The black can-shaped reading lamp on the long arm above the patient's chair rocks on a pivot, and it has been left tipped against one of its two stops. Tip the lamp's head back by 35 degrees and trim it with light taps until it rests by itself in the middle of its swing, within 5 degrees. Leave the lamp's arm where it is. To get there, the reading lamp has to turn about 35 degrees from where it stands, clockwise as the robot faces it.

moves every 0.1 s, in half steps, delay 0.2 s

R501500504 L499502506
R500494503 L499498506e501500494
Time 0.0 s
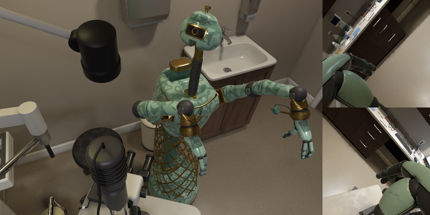C546 R537686365500600500540500408080t513490603i518589604m503590605e486670412 L630686382500600500461500592081t513510603i518411604m503410605e605672446

R500480503e505482497 L499484506e500484497
R501466504e505466497 L499466506e504472495
R501454504e508458497 L499456506e508474484
R501450504e509456496 L499452506e508482477
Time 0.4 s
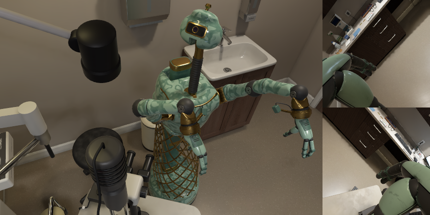C546 R537683365500600500539500408080t513490603i518589604m503590605e486668412 L630683382500600500461500592081t513510603i518411604m503410605e605670446

R501454502e508456497 L499456506e505472487
R501464502e502460496 L501468504e493442515
R500480503e499476496 L499484506e494456516
L499496508e500490503
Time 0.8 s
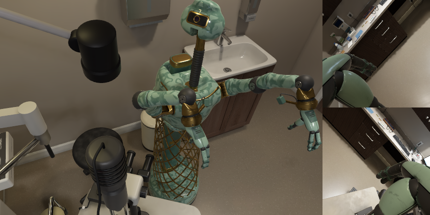C546 R537672365500600500539500408080t513490603i518589604m503590605e487658412 L630672382500600500461500592081t513510603i518411604m503410605e606663443

Le501508494
hold
R502500503
hold
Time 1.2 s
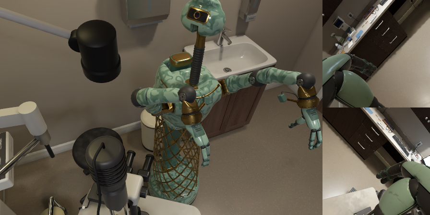C546 R536671365500600500539500408080t513490603i518589604m503590605e486655412 L630671382500600500461500592081t513510603i518411604m503410605e605657446

R493488500490502500500
R478472493476506497500
R470462489468510496500e477506506
R468460486466510497500e478512501
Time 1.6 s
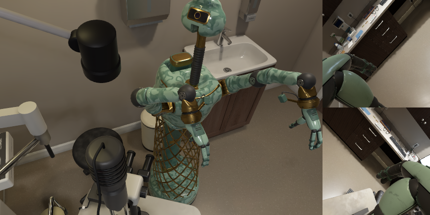C546 R536669364500600495538495408080t513490603i518589604m503590605e486655412 L630671382500600500461500592081t513510603i518411604m503410605e605657446

R470462485464510498500e479512498
R471462484464510498500e479512498
R472460485466510497500e479514495
R471460486466510497500e481516494
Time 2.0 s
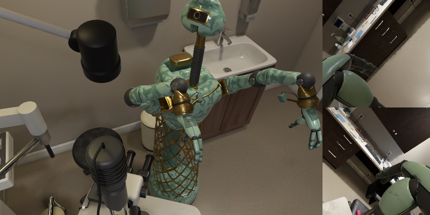C546 R528660359501595469531470410080t513490603i518589604m503590605e480657414 L630671382500600500461500592081t513510603i518411604m503410605e605658445

R469462488466510497500e481518494
R469462488464510498500e483520493
R471462486464510498500e484520492
R471462486466508497500e484520492
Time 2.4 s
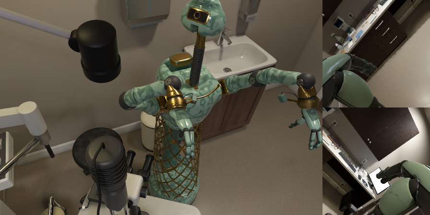C546 R521650354500582443522444420080t513490603i518589604m503590605e473661413 L630671382500600500461500592081t513510603i518411604m503410605e605657446

R470460489466508497500
R469460490463510497500
R467460492463510497500
R467462492466510497500
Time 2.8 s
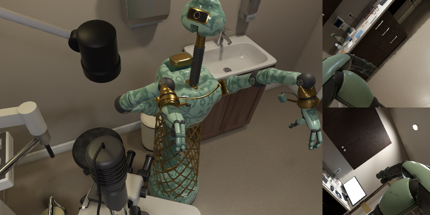C546 R513641350497564423516424437080t513490603i518589604m503590605e469665413 L630671382500600500461500592081t513510603i518411604m503410605e605657446

R469462490466510497500
R469462490464508498500
R467462492464508498500
R464460494464510498500
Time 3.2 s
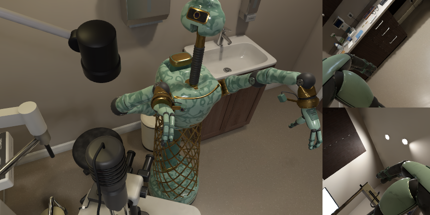C546 R507633347493545411511411455080t513490603i518589604m503590605e467668413 L630671382500600500461500592081t513510603i518411604m503410605e605657446

R462460495464510498500
R460460496464508498500
R459460497464508498500
R456460500464508498500
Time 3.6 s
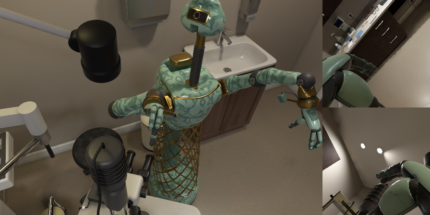C546 R498623344487520403507402479080t513490603i518589604m503590605e464672413 L630671382500600500461500592081t513510603i518411604m503410605e605657446

R454458501464508498500
R452458505463508499500
R450456509464510501500
R445456512464510501500
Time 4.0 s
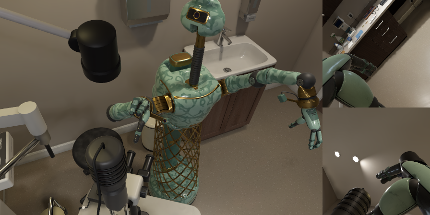C546 R486612343481490402505401509080t513490603i518589604m503590605e461677412 L630671382500600500461500592081t513510603i518411604m503410605e605657446

R459468512474506501500
R483486507
hold
hold
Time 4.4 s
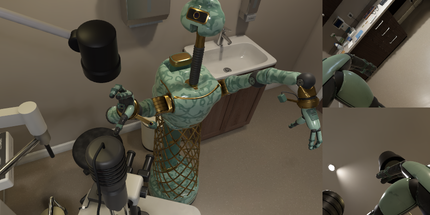C546 R477605344477473407507404526080t513490603i518589604m503590605e461678411 L630671382500600500461500592081t513510603i518411604m503410605e605657446

hold
hold
R502500506
R501498509
R501498509
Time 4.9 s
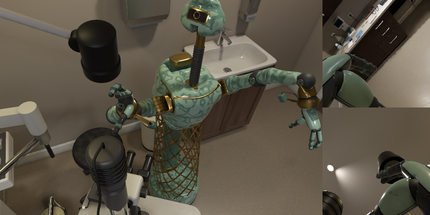C546 R478605345477473407507404526080t513490603i518589604m503590605e461678411 L630671382500600500461500592081t513510603i518411604m503410605e605657446

hold
hold
R499466513
R497438517
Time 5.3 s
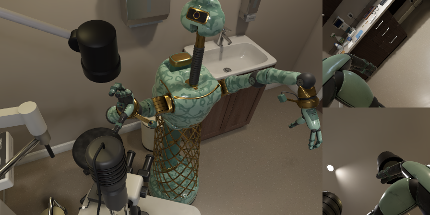C546 R478605345477473407507404526080t513490603i518589604m503590605e461678411 L630671382500600500461500592081t513510603i518411604m503410605e605657446

R501442512
R506460505
R512470504
R518474504
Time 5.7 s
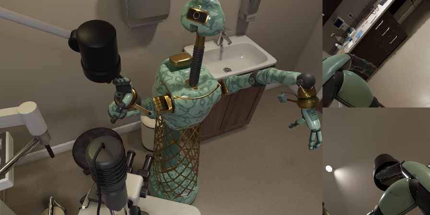C546 R477594347477473407507404526080t513490603i518589604m503590605e466670412 L630671382500600500461500592081t513510603i518411604m503410605e605657446

R524474510
R529470516i500507498m500505499e526482491
R531468522i500509497m500507499
R527468525i500510497m500510499
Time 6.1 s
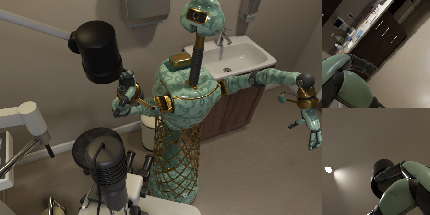C546 R480590346477473407507404526080t513490603i518583606m503584606e469667412 L630671381500600501461500592081t513510603i518411604m503410605e605657446

R519470523i501510496m500511498
R511476519i501509496m500513498
R504482512m500514498
R500490507i500507497m499515497
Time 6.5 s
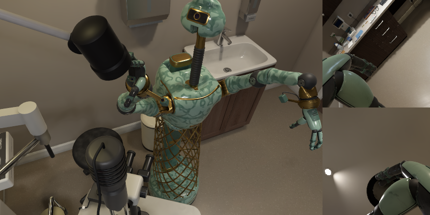C546 R486584349477473407507404526080t513489603i518587605m504583606e473663412 L631671381500600500461500592081t513510603i518411604m503410605e605657446

R500506503i500501500m498517497
R500520503i500498501m498518496
R500516503499500498500m497516496
hold
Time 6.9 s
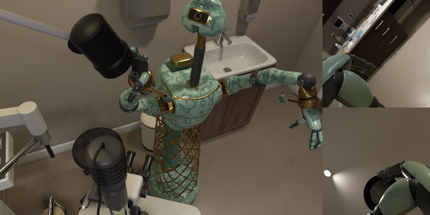C546 R487583349477473407507404527080t513489603i518592603m505586606e475661412 L630671381500600500461500592081t513510603i518411604m503410605e605657446

Rm498506498
R501500502m498505498
R500498503m498503499
R497486500m498502500
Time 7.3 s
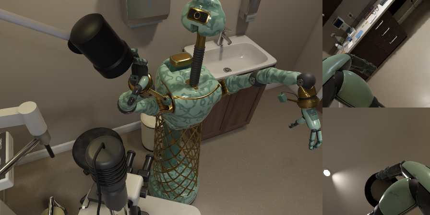C546 R487585349477472407507404527080t513489603i518589604m504596604e473663411 L630671382500600500461500592081t513510603i518411604m503410605e605657446

R496474498m498501500
R498472504m498504499
R498476511
R495484513m497511498
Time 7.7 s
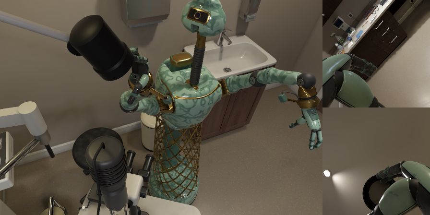C546 R488582348477472407507404527080t513489603i518589604m504587605e476661411 L631671382500600500461500592081t513510603i518411604m503410605e605657446

R493494515m497513498
R496512518m497515498
R502532520m497516497
R516556518
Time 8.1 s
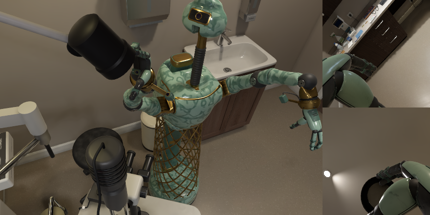C546 R489580349477472407507404527080t513490603i518589604m504586606e476660412 L631671381500600501461499592081t513510603i518411604m503410605e605657446

R533576511m500499500
R540580508m502492502
R539570509m502492502
R524542510m501495501 L502504503
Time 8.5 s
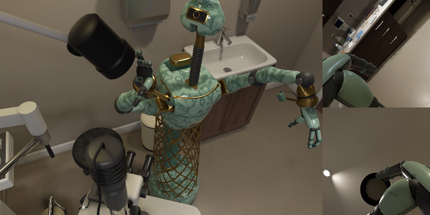C546 R492593353476472407506404527080t513489603i518589604m502597604e468668411 L629670382500600500461500592081t513510603i518411604m503410605e605657446

hold
R500500507m500499500 L497500510
hold
hold
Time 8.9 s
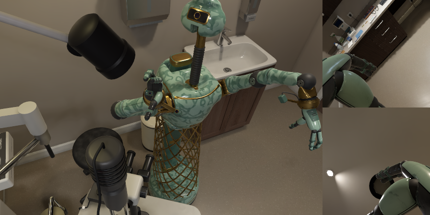C546 R496601353477472407507404527080t513489603i518589604m503591605e466670411 L630671381500600500461500592081t513510603i518411604m503410605e605657446

hold
hold
R504498502
R504498502
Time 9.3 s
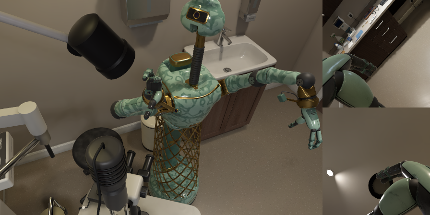C546 R496601354477472407506404527080t513490603i518589604m503590605e466670411 L630671382500600500461500592081t513510603i518411604m503410605e605657446

hold
hold
hold
hold
